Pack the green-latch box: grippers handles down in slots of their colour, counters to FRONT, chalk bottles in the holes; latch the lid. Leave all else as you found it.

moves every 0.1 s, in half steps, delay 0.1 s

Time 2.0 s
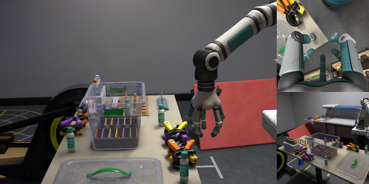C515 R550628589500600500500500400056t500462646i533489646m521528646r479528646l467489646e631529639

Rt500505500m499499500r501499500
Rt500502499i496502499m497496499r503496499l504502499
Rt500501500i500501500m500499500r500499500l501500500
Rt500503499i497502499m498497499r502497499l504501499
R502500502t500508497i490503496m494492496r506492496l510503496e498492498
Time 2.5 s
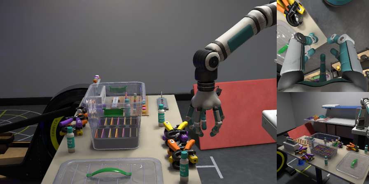C515 R550628589500600500500500400049t500466646i530491646m519525646r481525646l470490646e631529639

Rt500499500i500500501m500500501r500500501l500500501e496486498
Rt500498502i504498502m502504502r498504502l496499502e495480495
Re493478495
Re491474493
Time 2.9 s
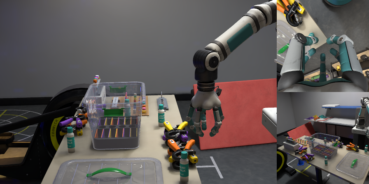C515 R550628589500600500500500400051t500466647i531490647m519527647r481527647l469490647e629525639

Rm501501500r499501500e489470493
Ri501500500e487468492
Re487466490
Re485466490
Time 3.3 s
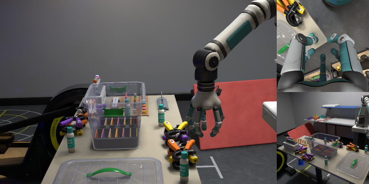C515 R550628589500600500500500400052t500466647i532489647m520527647r480527647l468490647e627519637

Re485466490
Re485466490
Re483466490
Re483466488
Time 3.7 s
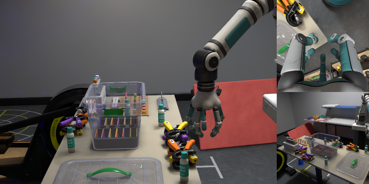C515 R550628589500600500500500400052t500466647i532489647m520527647r480527647l468490647e623512635

Re481468488
Re483468488
Re483468488
Re483472490
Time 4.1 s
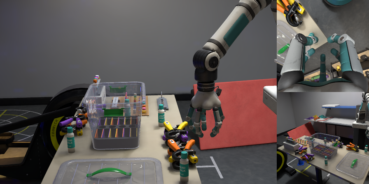C515 R550628589500600500500500400052t500466647i532489647m520527647r480527647l468490647e619505632

Re487478490
Re491484493
R504496502e493486495
Re495490495
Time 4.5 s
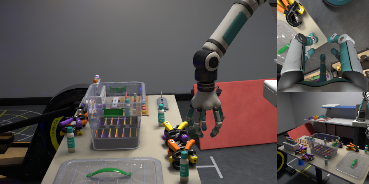C515 R550628589500600500500500400052t500466647i532489647m520527647r480527647l468490647e617501631

R502496500
hold
hold
hold
B502498500
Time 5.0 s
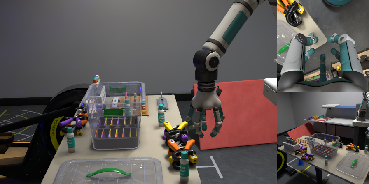C515 R550628588500600500500500400052t500466647i532489647m520527647r480527647l468490647e617500630

B508490499
B518478498
B527467497
B534459496
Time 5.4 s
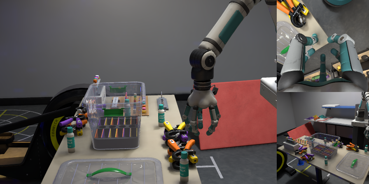C515 R544628597500600500499500400052t500466647i532489647m520527647r480527647l468490647e610500639

R498500504 B537455495
B537455495
B534459496
B529466497
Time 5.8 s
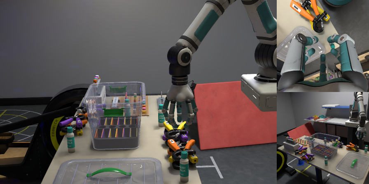C515 R524628620500600500498500400052t500466647i532489647m520527647r480527647l468490647e593500658

B520475497
B510487498
hold
hold
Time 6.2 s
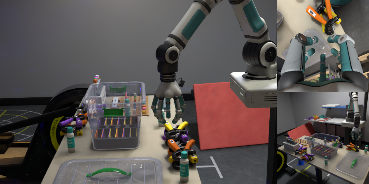C515 R521628625500600500497500400052t500466647i532489647m520527647r480527647l468490647e588500665

hold
hold
hold
hold
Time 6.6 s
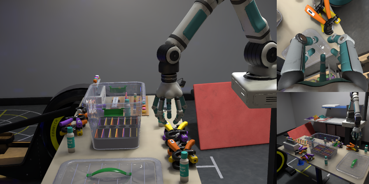C515 R521628625500600500497500400052t500466647i532489647m520527647r480527647l468490647e588500665

hold
hold
R509524493500502500500
R516554484
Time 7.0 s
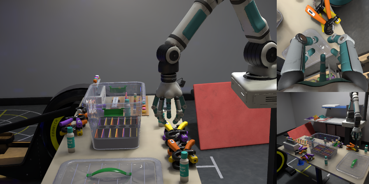C515 R521630624500600500497500400052t500466647i532489647m520527647r480527647l468490647e587501664

R523580475500504500500
R528592469500506502500
R530596469500506502500
R528594471498504502500
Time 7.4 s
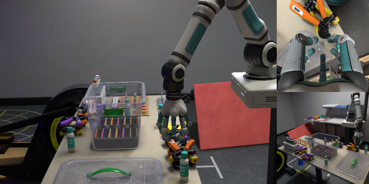C515 R527652617500600501493501400052t500466647i532489647m520527647r480527647l468490647e580508655

R521584476
R514570482498502500500
R508554487
R503542490
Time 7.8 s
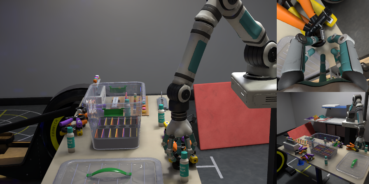C515 R529665613500600500492500400052t500466647i532489647m520527647r480527647l468490647e573517648

R502524496
hold
hold
Rt500500499
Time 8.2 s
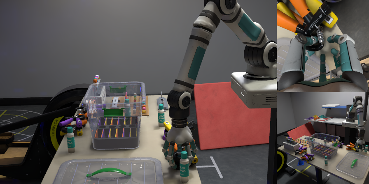C515 R529669612500600500492500400052t500466647i532489647m520527647r480527647l468490647e572519646

hold
Rt500503500i498501500m499498500r501498500l502501500
Rt500504500i495502500m497496500r503496500l505502500
Rt500504500m497496500r503496500
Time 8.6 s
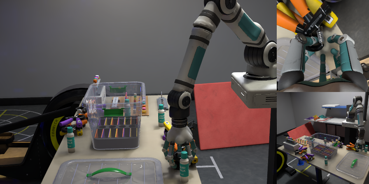C515 R529669612500600500492500400046t500470646i530491647m518525647r482525647l471491647e572519646

Rt500505500i495502500m497496500r503496500l505502500
Rt500504500i495501500m497496500r503496500l505502500
Rt500504500i495501500m497496500r503496500l505502500
Rt500499500i495501500m497496500r503496500l505501500
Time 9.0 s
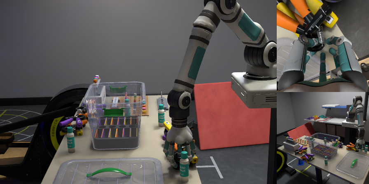C515 R529669612500600500492500400035t500474647i524492647m515521647r485521647l476493647e572519646

Ri495502500m497496500r503496500l506501500
Ri495502500m497496500r503496500l506501500
Ri495502500m497495500r503495500l506502500
Ri494502500m497495500r503495500l506502500
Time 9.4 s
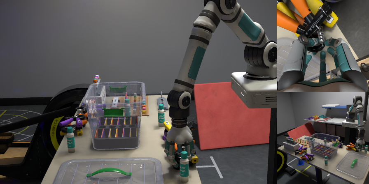C515 R529669612500600500492500400030t500472647i519494647m512517647r488517647l482494647e572519646

Ri494502499m497495499r503495499l506502499
Ri494502499m496495499r504495499l507502499
Ri494502500m497496500r503496500l506502499
Rm497496500r503496500l506502499
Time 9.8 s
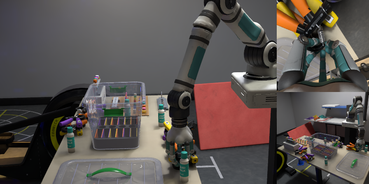C515 R529669612500600500492500400021t500472647i513496647m508511647r492511647l488496647e572519646

Ri495501500m497496500r503496500l506502500
Ri493502500m497495500r503495500l506502501
Ri492503501m496495499r504495499l507502501
Rm495493501r505493501
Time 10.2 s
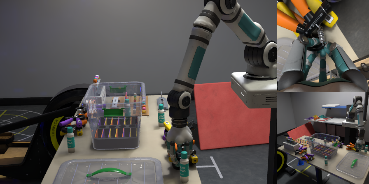C515 R529669612500600500492500400018t500471647i510496650m507509648r493509649l491496650e572519646

Rt500504499i492503494m495494496r505493496l509503495
R502494502m495493494r505493494l509504494
R502476504t500505499i493504494r505493493l509504496
R501456508
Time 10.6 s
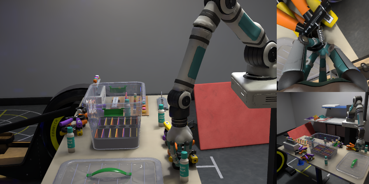C515 R529667613500600500492500400016t500472647i508496648m506508648r494508649l495496649e573518647

R501444512
R502440514
R502434518t500504498
R501430524
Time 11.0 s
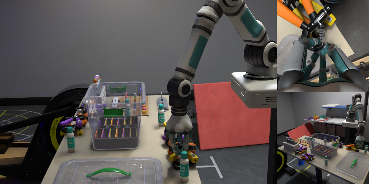C515 R529653616500600499492499400016t500473647i508496648m506508648r494508648l496496650e579510653

R500428534
R501428544
R502430555
R503432563
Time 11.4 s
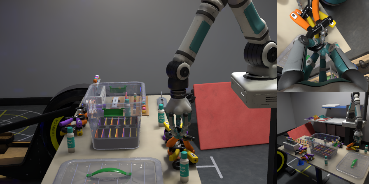C515 R529638626500600499492499400016t500473646i508497648m506509648r494508648l496496650e587502662

R502430565
R498428564502502500500
R491416561502508502500
R481406560502516502500
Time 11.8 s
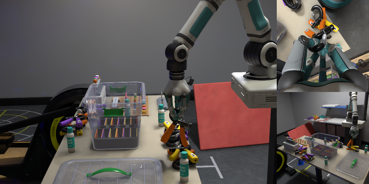C515 R528624637499600499489499401015t500473646i508496648m506508648r494508648l496496650e597495673

R467408571502526504500
R456418585499534506500
R453422593499538506500
R453424593499538506500
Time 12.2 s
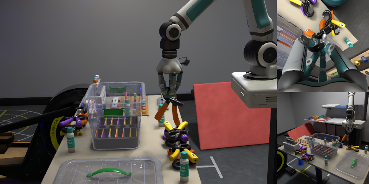C515 R518604657495600499464497407015t500474646i508496648m506508648r494508648l496496650e606491681

R453422591499538508500
R453422591499538508500
R453422593499536506500
R453424593497536506500
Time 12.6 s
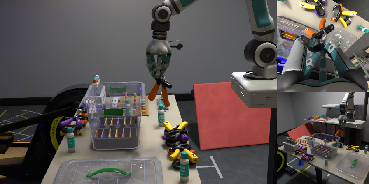C515 R508590674490600499443494418015t500474646i508496648m506508648r494508648l496496650e609491685

R453424593497538508500
R453424593497538508500
R452428597495538507500
R450436601495540507500
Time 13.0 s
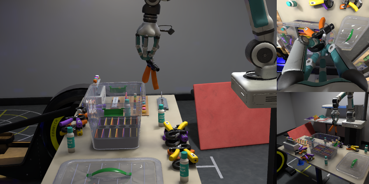C515 R497574693485599499423487438015t500474646i508496648m506508648r494508648l496496650e606491688

R447458604495542507500
R445484608493542507500
R447518606493542507500
R450546601493540507500
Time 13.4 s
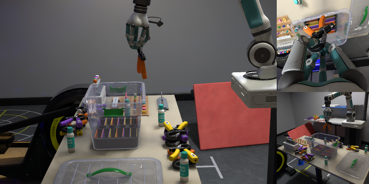C515 R484572718479598499407480469015t500474646i508496648m506508648r494508648l496496650e596494694

R458572586493534507500
R465584570495528507500
R476574549497520506500
R484554530498514504500
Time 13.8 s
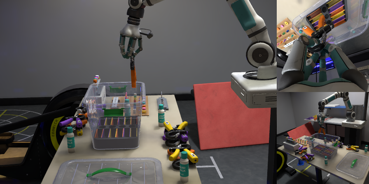C515 R476588732476597499404476488015t500474646i508496648m506508648r494508648l496496650e585500701

R494528513
R502508504
hold
hold
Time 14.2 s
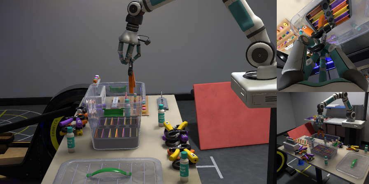C515 R475591733475597499404475490015t500474646i508496648m506508648r494508648l496496650e583501702

hold
hold
R502498498
hold
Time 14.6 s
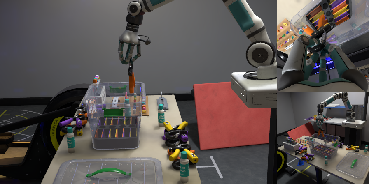C515 R475591733475597499404475490015t500474646i508496648m506508648r494508648l496496650e583501702

hold
hold
R500522502495494495500
R496548503491490491500
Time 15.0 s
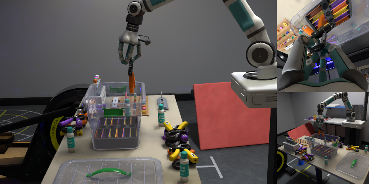C515 R475592733476597497404476488015t500474646i508496648m506508648r494508648l496496650e582502702

R493570505491490491500
R496576503495494495500
R502580500
R504578498
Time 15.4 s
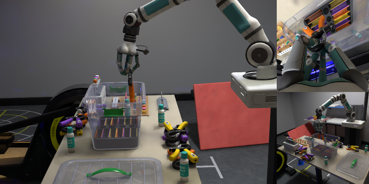C515 R474611733481598492403480485015t500474646i508496648m506508648r494508648l496496650e574507706

R502570500
R502562500
R502554500
R504542500
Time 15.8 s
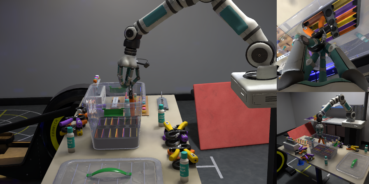C515 R474624733481598492403480485015t500474646i508496648m506508648r494508648l496496650e570512708

R504522500
R502504500
hold
hold
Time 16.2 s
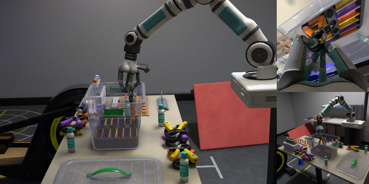C515 R474626734480598492403479485015t500474646i508496648m506508648r494508648l496496650e569513708

R502506498498498498500
R500514496496498498500
R500522498
R502522500
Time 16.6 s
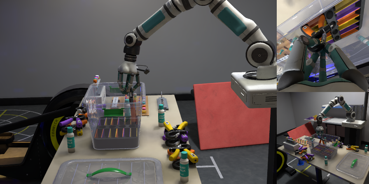C515 R474630733482598490403480484015t500474646i508496648m506508648r494508648l496496650e567514709

R502524500
R502522500
R502514500
hold
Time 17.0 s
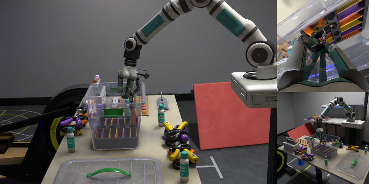C515 R474635733482598490403480484015t500474646i508496648m506508648r494508648l496496650e565516710

hold
hold
R502498500500500496500t500501500i496502498m498497498r503497498l503502498
R502498502501500494500t500501500i499500500m500499500r500499500l501500500
R502498502501500494500t500499500i501500499m500501500r500501500l499500499
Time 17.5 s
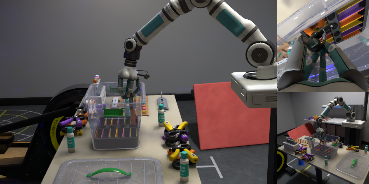C515 R474635733483598491403482484016t500473647i508496649m507509648r494509649l495496650e564517710

R502500500499500494500i501500499r500500499l498500497
R502500502499500494500t500499499i501500499m500500499r500500499
R502498502501500494500i501500499m501501499r499501499l497499498
R502498502501500494500t500496499i505499499m503503499r497503499l494498499
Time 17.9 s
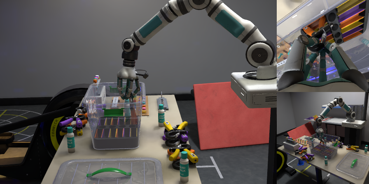C515 R474635734488599490402486484020t500471647i510496648m507510649r492510649l494496647e563519710

R502498500501500494500t500492499i510497499m506508499r495508499l488497500
R502500502499500494500t500488499i517495499m509512499r492512499l482496500
R502500502499500494500t500486499i519494500m510514499r490515499l475494499
R502500502501500494500t500490500i515496500m508511500l481495500
